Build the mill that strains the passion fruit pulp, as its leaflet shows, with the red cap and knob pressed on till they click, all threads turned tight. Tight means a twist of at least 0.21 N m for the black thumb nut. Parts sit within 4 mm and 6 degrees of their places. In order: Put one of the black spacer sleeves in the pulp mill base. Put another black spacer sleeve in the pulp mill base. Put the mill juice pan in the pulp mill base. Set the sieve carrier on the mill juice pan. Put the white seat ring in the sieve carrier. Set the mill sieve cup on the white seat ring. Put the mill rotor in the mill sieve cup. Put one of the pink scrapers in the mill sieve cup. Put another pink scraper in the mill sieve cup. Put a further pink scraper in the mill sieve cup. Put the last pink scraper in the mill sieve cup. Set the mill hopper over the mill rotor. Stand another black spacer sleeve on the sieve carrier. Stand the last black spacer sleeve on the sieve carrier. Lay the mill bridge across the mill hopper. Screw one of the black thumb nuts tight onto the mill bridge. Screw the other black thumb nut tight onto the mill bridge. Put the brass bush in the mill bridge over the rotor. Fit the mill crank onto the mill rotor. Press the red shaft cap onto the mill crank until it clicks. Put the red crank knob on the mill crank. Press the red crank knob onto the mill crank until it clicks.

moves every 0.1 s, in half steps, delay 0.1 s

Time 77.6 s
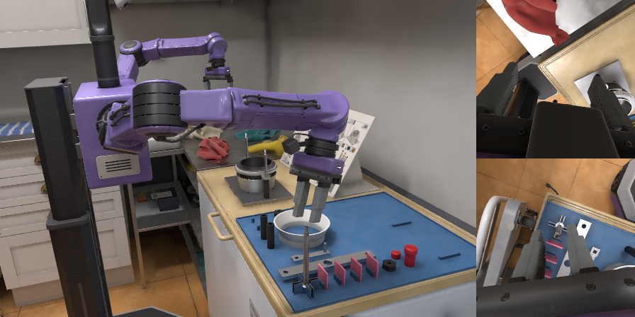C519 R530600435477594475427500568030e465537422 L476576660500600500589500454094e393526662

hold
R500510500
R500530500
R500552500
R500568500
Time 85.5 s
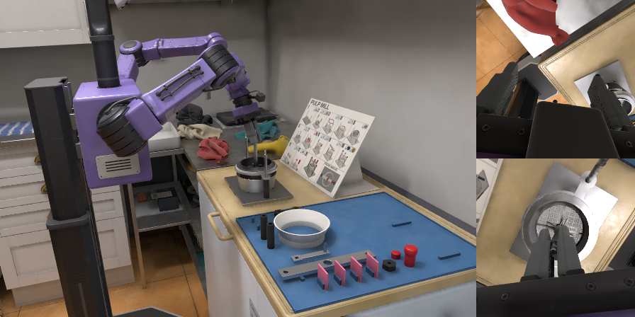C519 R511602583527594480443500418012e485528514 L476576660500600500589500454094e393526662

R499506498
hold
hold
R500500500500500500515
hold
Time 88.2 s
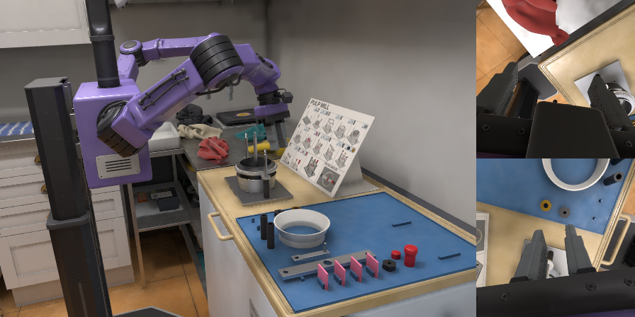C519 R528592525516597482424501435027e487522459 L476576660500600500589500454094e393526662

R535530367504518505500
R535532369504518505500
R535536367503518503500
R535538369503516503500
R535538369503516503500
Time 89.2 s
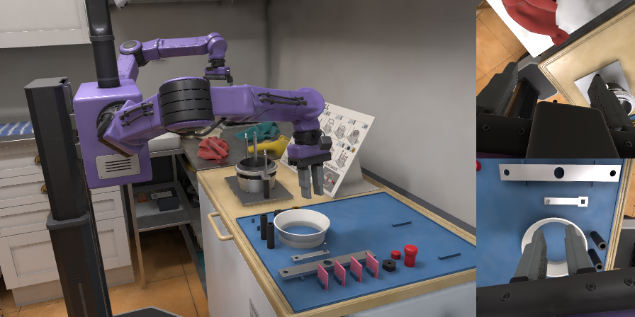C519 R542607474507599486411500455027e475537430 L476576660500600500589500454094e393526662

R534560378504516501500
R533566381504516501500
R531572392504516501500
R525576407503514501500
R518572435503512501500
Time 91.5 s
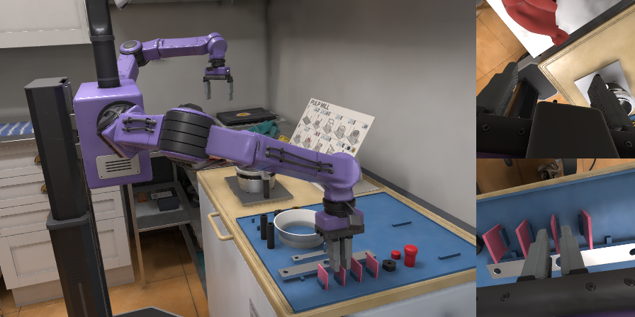C519 R551636443503599490404499471017e475550425 L477576660500600500589500454094e393526662

hold
hold
R500500500500500500484
hold
R500500500
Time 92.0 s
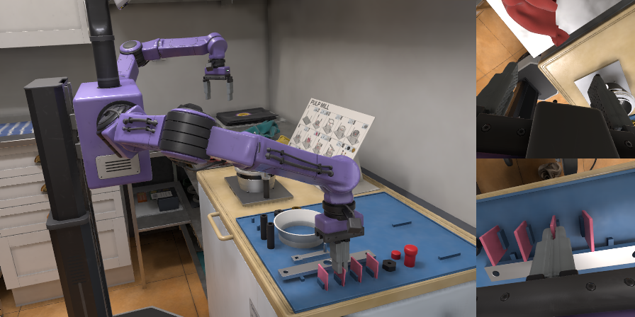C519 R551637443503599490404500471003e475550425 L476576660500600500589500454094e393526662

hold
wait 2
R500478500
R499454503
R495426516
R491412535
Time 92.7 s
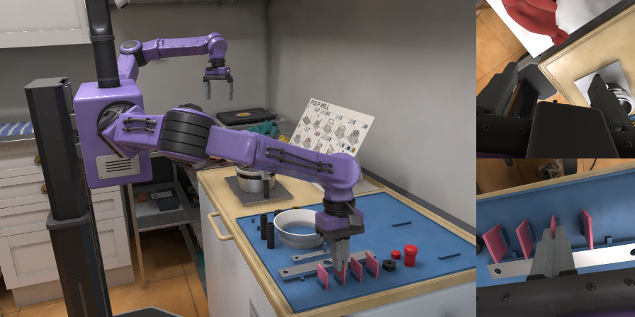C519 R551634443503599490404500471003e474550425 L477576660500600500589500454094e393526662

R483406561
R476408582
R469414602
R466420611
R466424617
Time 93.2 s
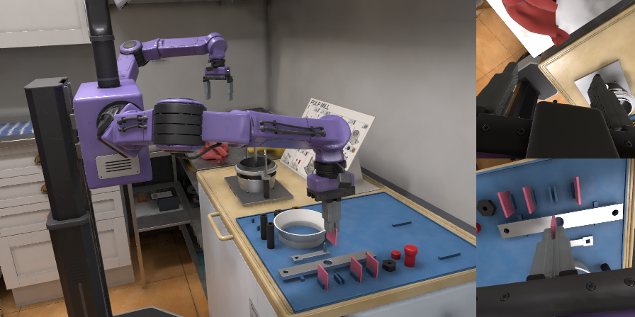C519 R547616456503599490404500471003e472544424 L476576660500600500589500454094e393526662

R465428620
R464434622
R464438622
R465442624
R463444625
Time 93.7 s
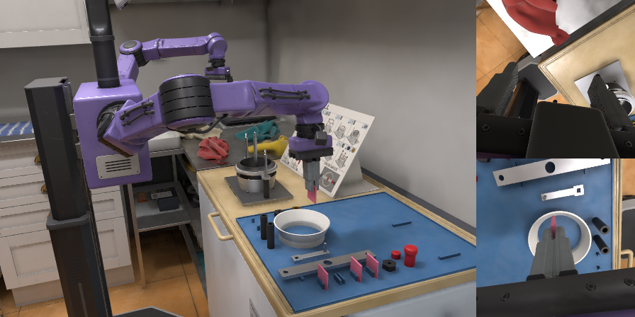C519 R540601480503599489404500471003e476535431 L476576660500600500589500454094e393526662

R463448627
R462450629
R462452629
R463452631
R463456631
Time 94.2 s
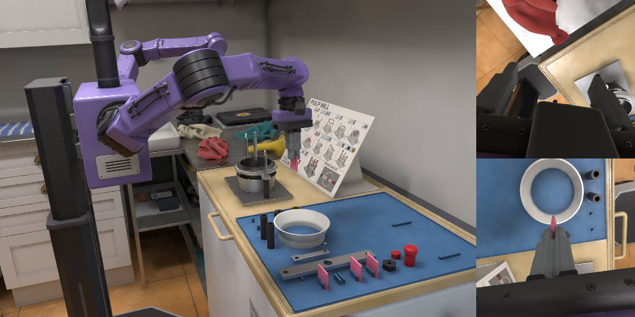C519 R533589506503599489404500471003e482526445 L476576660500600500589500454094e393526662

R463458631
R463462631
R462464634502500499500
R462468634
R462472636
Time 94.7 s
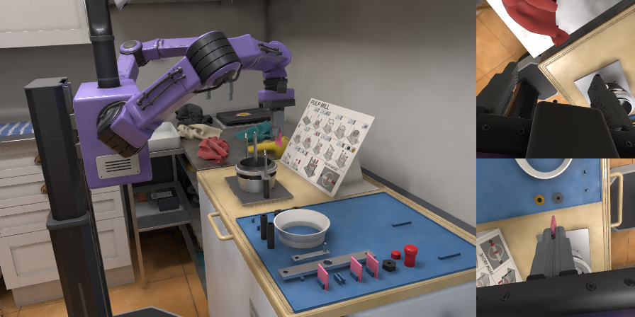C519 R525581534503599489404500471003e486519464 L476576660500600500589500454094e393526662

R462476636
R460480636
R461486638
R461494638
R460508636
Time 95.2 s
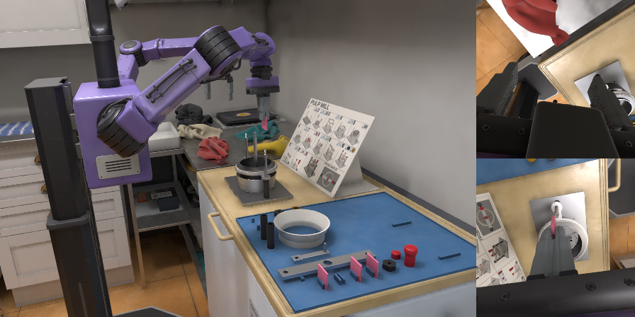C519 R516575562503599489404500471003e487517488 L477576660500600500589500454094e393526662

R461520632
R466540617
R474558596
R484584565
R492604537
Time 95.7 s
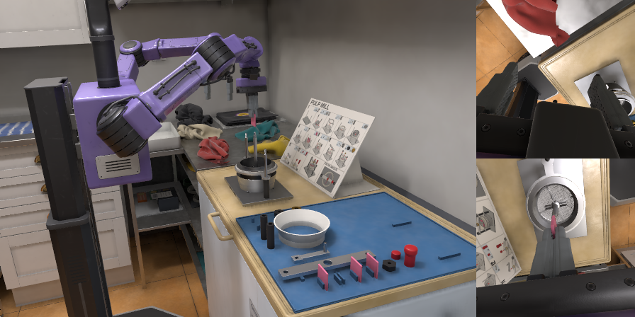C519 R509580587503599489404499471003e483524513 L476576660500600500589500454094e393526662

R498620518
R500620506
R501602502
R500576500
R500544500
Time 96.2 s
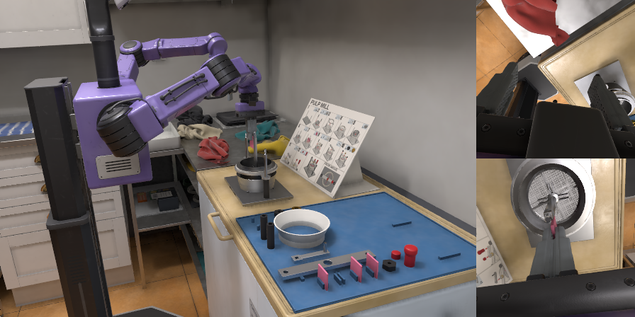C519 R508603592503599489404500471003e486535517 L477576660500600500589500454094e393526662

hold
hold
hold
hold
R499508498500498500500
R499516498
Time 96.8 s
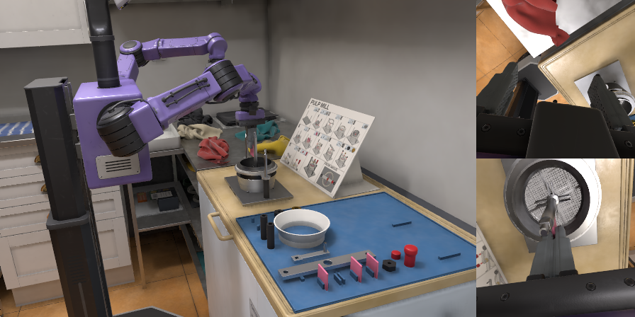C519 R508609592503599490404500471003e487538517 L476576660500600500589500454094e393526662

R499522498
R500522500
R500528500
R499536498
R499536498
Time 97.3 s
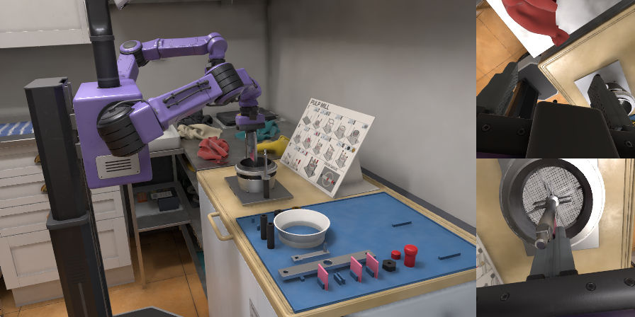C519 R507613592503599490404500471003e488540517 L476576660500600500589500454094e393526662

R500532500
R500534500
R500538500
R500538500
R500530500
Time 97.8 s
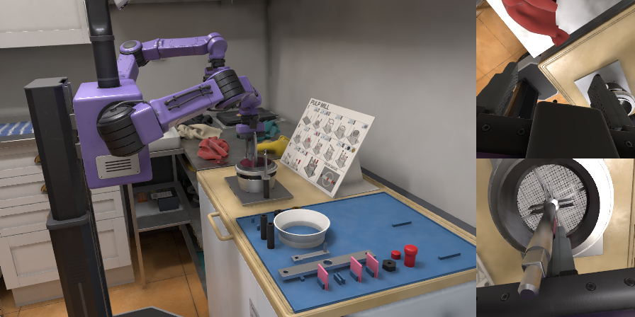C519 R508621592503599490404500471003e489544518 L476576660500600500589500454094e393526662

R500518500
hold
hold
R499502498500500500511
hold
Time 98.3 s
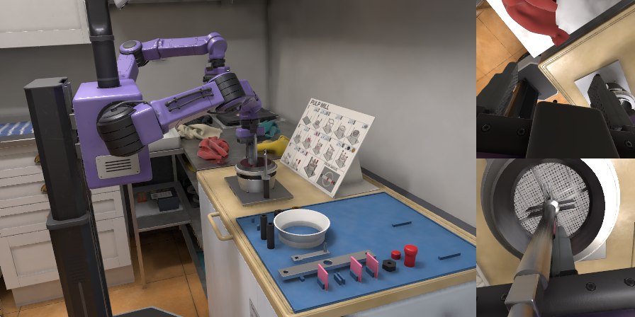C519 R508624592503599490404500471003e489546518 L476576660500600500589500454094e393526662

R500502500
R500500500
hold
hold
R500478500
R500454500
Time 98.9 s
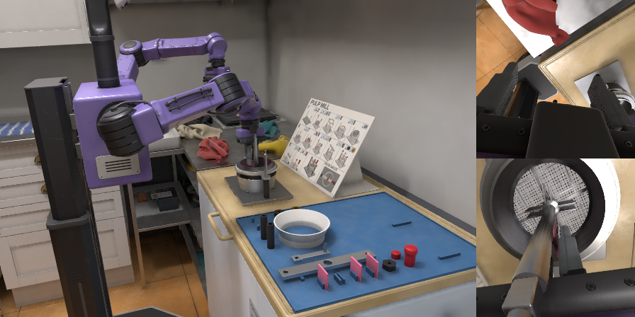C519 R507624592503599490404500471014e489546518 L476576660500600500589500454094e393526662

R500424500
R500404500e485444494
R499392498
R499388498
R502390489
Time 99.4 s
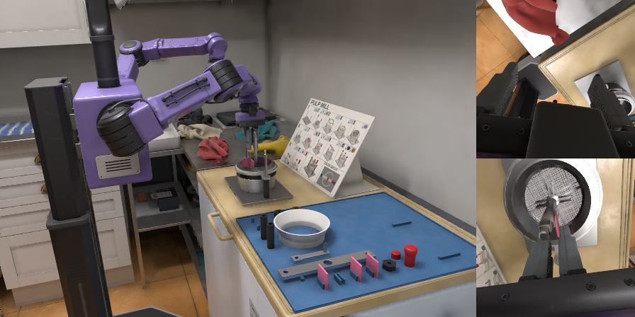C519 R508607592503599490404500471014e488538517 L476576660500600500589500454094e393526662

R509394478
R517408452
R525424426
R535444399
R542464382
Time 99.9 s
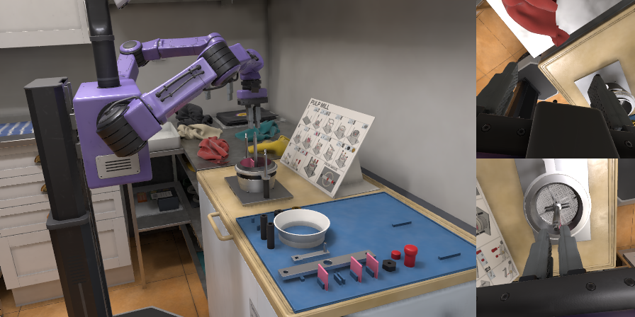C519 R511588584503599490404500470014e486527510 L476576660500600500589500454094e393526662

R545482372
R545496368
R547506367
R547514367
R547520367
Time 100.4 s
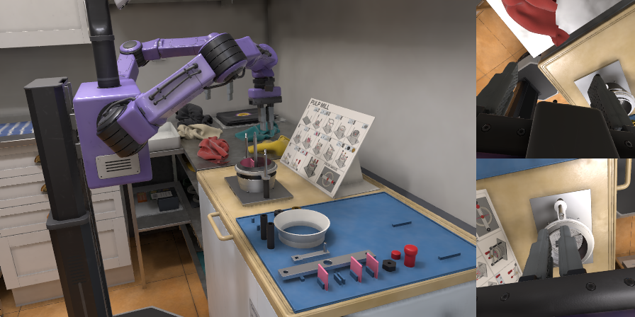C519 R520584557503599491404501471014e490521486 L476576660500600500589500454094e393526662

R546526370
R546530370
R544534371
R544536371
R544536371
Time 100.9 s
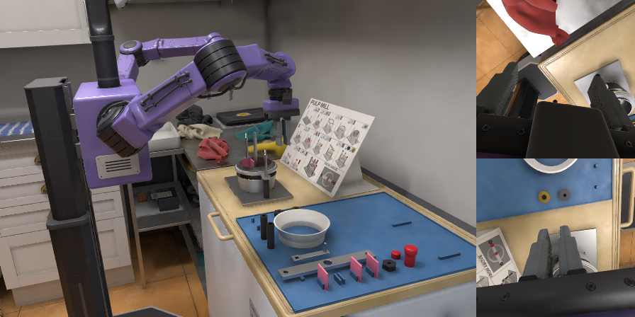C519 R530590531503600491404500471014e489524464 L476576660500600500589500454094e393526662

R545538372
R545542372
R546544374498498501500
R546546374
R544546375
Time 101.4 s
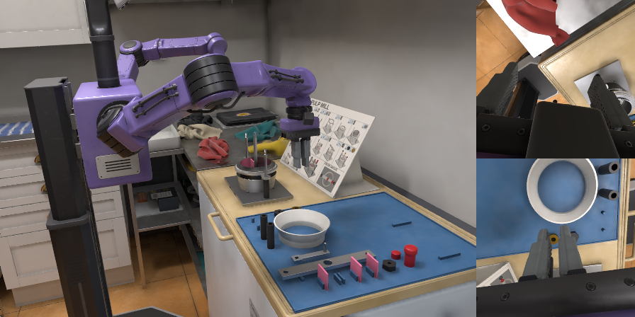C519 R540598504503599490405500470014e485529447 L476576660500600500589500454094e393526662

R544548375
R542550378
R542552378
R543556379
R543556379
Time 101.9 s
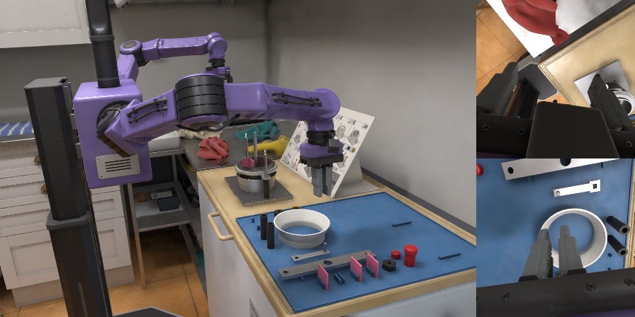C519 R549608478503599490405500470014e481537436 L476576660500600500589500454094e393526662

R542560382
R541562384
R539566391
R536566401
R527560425
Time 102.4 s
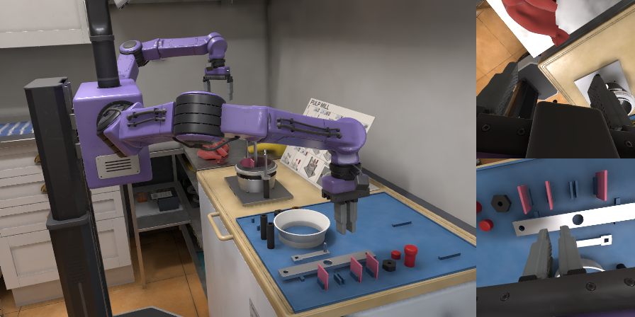C519 R558621454502599490405499470014e480544432 L476576660500600500589500454094e393526662

R518550449
R511530475
R505514490
hold
hold
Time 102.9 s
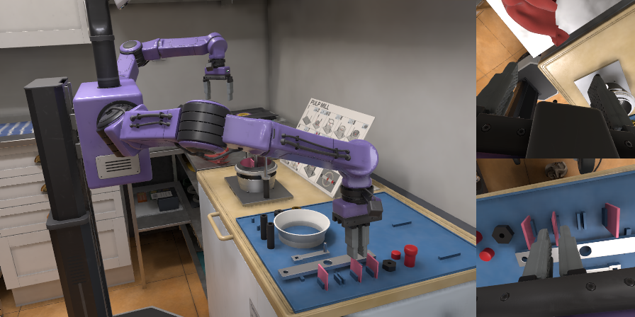C519 R561629446503599490405500470014e482548432 L476576660500600500589500454094e393526662

R500516500
R500530500499502498500
R500542500
R502538499502504499500
R500526500502502499500
hold
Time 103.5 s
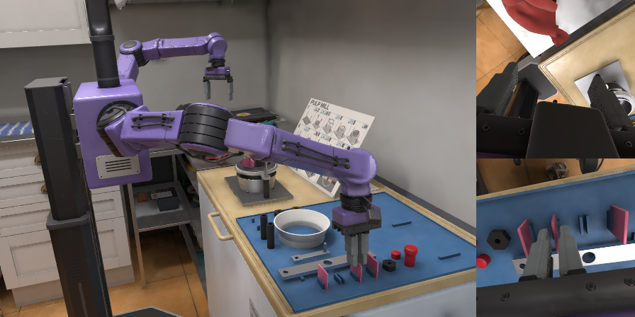C519 R561635446503599490404500471014e483550433 L477576660500600500589500454094e393526662

R500504500
hold
hold
hold
R500500500500500500486
hold
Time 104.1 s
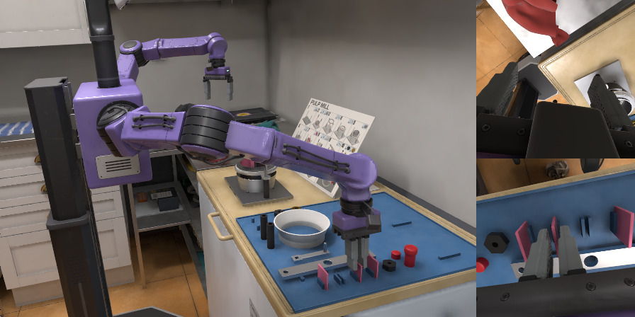C519 R561637446504599490404501471014e483551433 L477576660500600500589500454094e393526662

hold
hold
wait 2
R500476500
R499452503500498500500
R493424517500490500500
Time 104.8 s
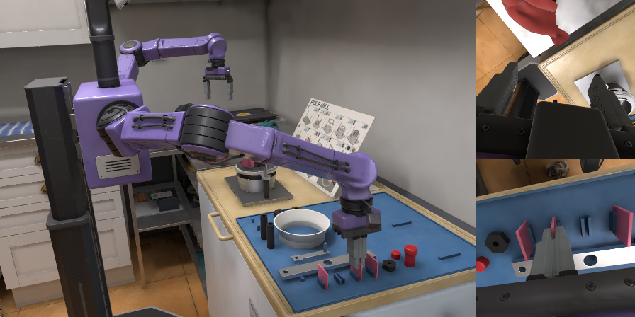C519 R561635446504599490404501471003e483551433 L477576660500600500589500454094e393526662

R483410537500480500500
R473406564500470500500
R462408587498466501500
R456416604499462503500
R451422614499462503500
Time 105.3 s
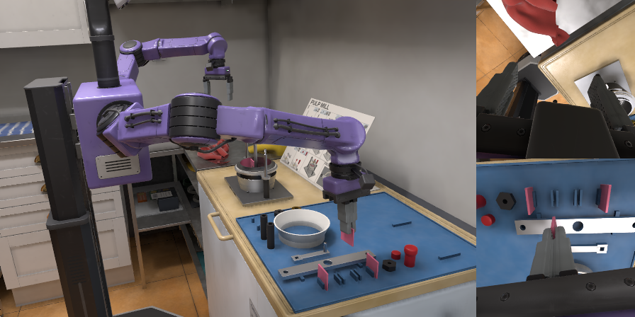C519 R557617457506599491410501455003e479544430 L476576660500600500589500454094e393526662

R450430619501462502500
R447436622501462502500
R446442625501460502500
R446444626501460502500
R444450627501460502500
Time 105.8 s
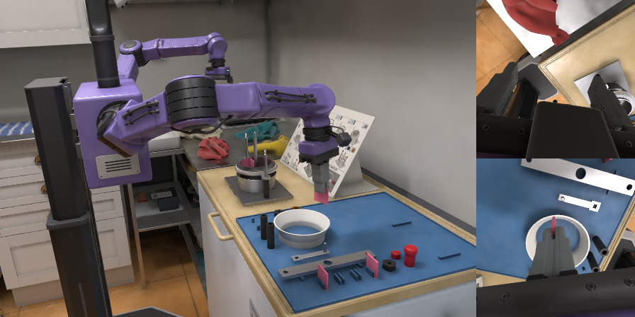C519 R546603481508599492426500432003e478536432 L476576660500600500589500454094e393526662

R445452629500462500500
R443456630502462499500
R443460630503462501500
R444464631501460502500
R444468631501460502500
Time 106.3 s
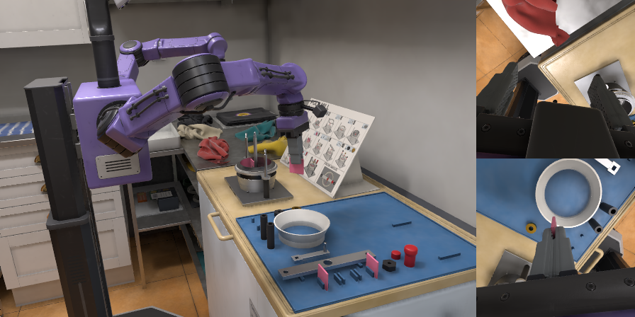C519 R533592511510599495450500413003e482527444 L476576660500600500589500454094e393526662

R443472634501460502500
R443476634503462501500
R443480636503462501500
R441484637502462499500
R441492637502460499500
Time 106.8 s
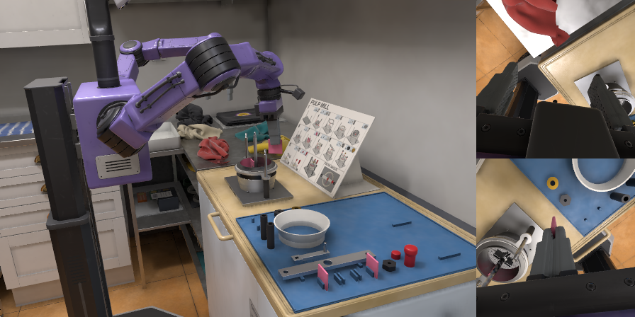C519 R523588535510599497474500404003e486522458 L476576660500600500589500454094e393526662

R441498637502460499500
R441508637503460501500
R443520634503462501500
R445538629503462501500
R449556621503462501500
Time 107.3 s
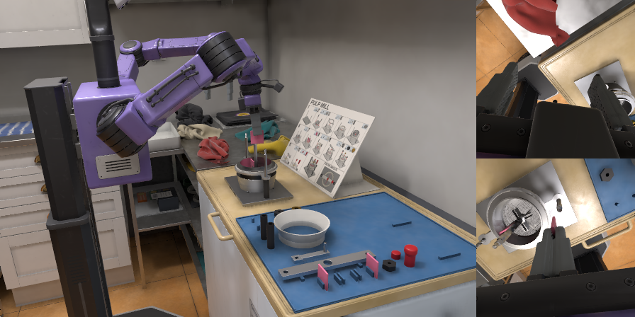C519 R510588563511599500501500400003e490520479 L476576660500600500589500454094e393526662

R457576602502462499500
R466590579502466499500e509542575
R479586550502472499500
R490572527502480499500
R497544510502488499500
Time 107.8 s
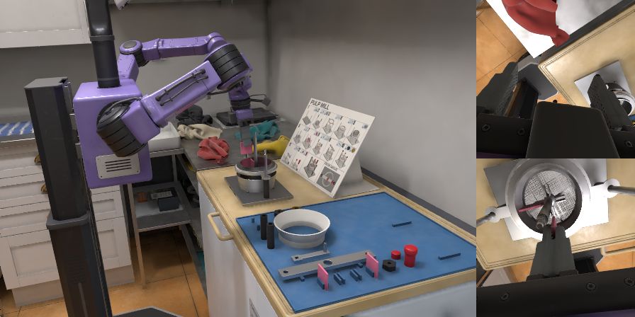C519 R503604581510599502526500403003e491528498 L476576660500600500589500454094e393526662

hold
hold
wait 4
R502500499
hold
hold
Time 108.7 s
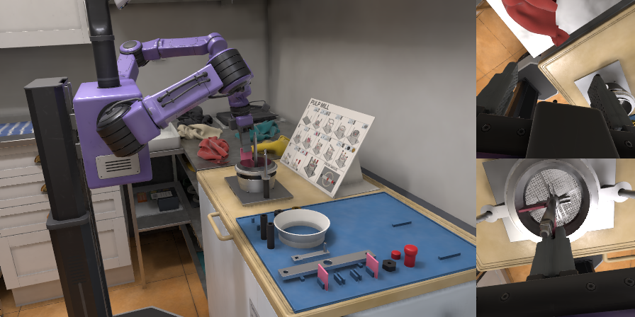C519 R503608582510599503529500404003e492530499 L476576660500600500589500454094e393526662

hold
R500510500
R500518500501498502500
R500524500
R500522500
R500528500
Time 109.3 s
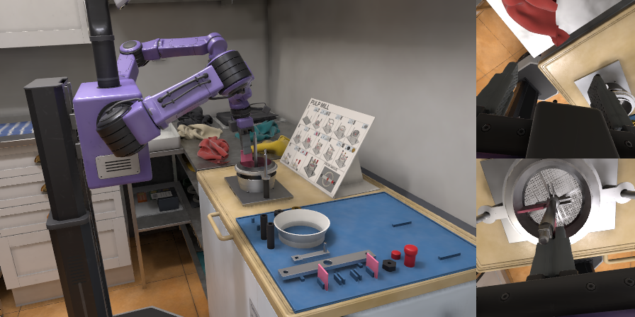C519 R503611582510599504530501405003e493532499 L476576660500600500589500454094e393526662

R500534500
R500534500
R500530500
R500534500
R499540498
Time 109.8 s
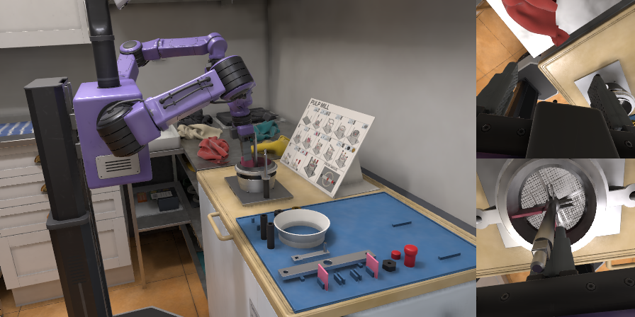C519 R503617582510599504530501405003e494535500 L476576660500600500589500454094e393526662

R499538498
R500530500
R500518500
hold
hold
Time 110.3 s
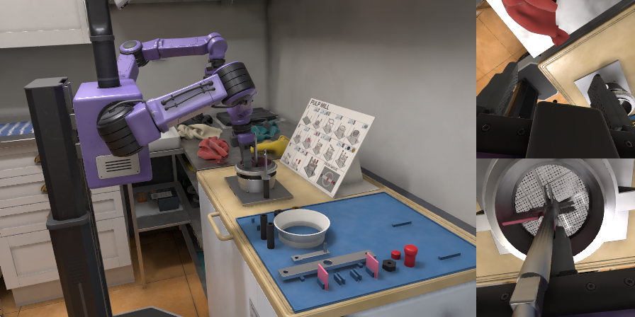C519 R503624582510599504530501405003e495538502 L477576660500600500589500454094e393526662

hold
R500502500500500500511
hold
hold
hold
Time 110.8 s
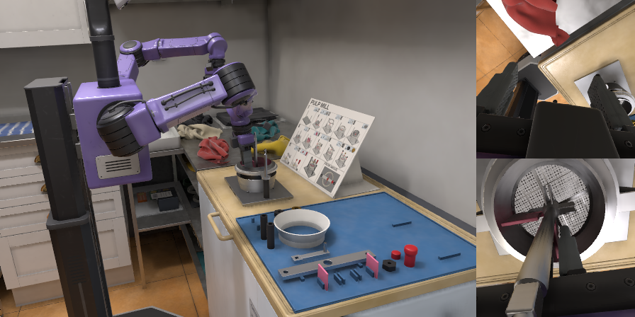C519 R503624582510599504530501405014e495539502 L476576660500600500589500454094e393526662

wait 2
R499476498
R499452498
R501420496500496500500
R501400491500488500500
R507394472500480500500
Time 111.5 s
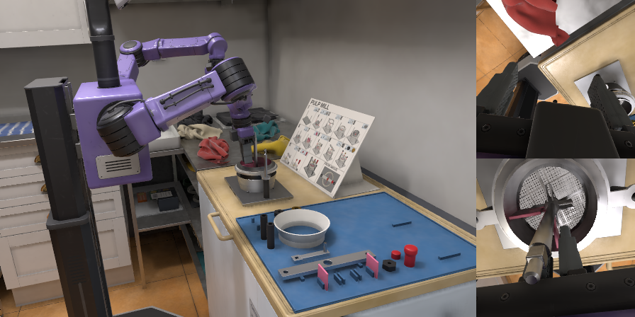C519 R503616581510599504531501405014e494535500 L477576660500600500589500454094e393526662

R513402447498472501500
R522420416498466501500
R530438390498464501500
R533458374500462500500
R536474365500460500500
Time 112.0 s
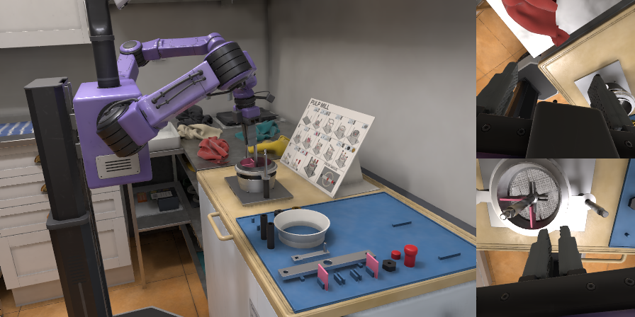C519 R507598567509599506551500414014e493526485 L476576660500600500589500454094e393526662

R537488360498460501500
R536498359498460501500
R536508359498460501500
R535514361498460501500
R537518360498460501500
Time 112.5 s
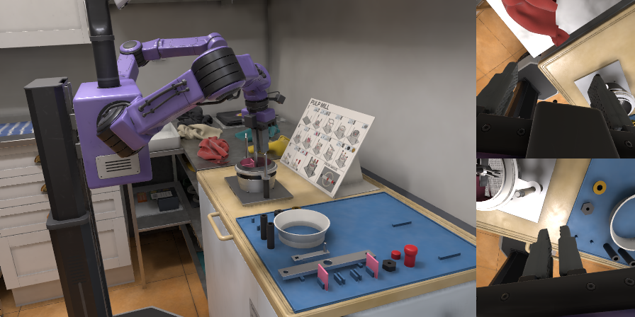C519 R515596539507599509573501432014e489527457 L476576660500600500589500454094e393526662

R535522361498460501500
R535526361498460501500
R535530361498460501500
R535534361497460499500
R535536363497460499500
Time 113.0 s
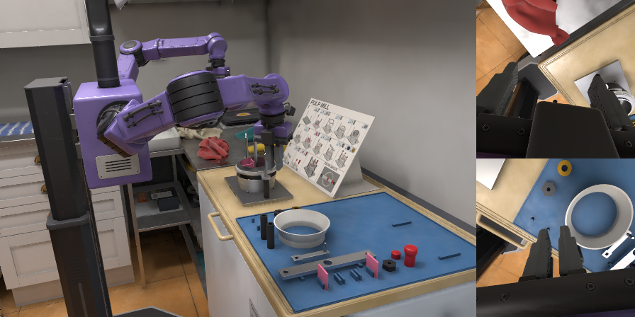C519 R523601507504599510591500458014e476537431 L476576660500600500589500454094e393526662

R535538363498460501500
R535540363498460501500
R533544364498460501500
R534546366497460499500
R534548366497460499500
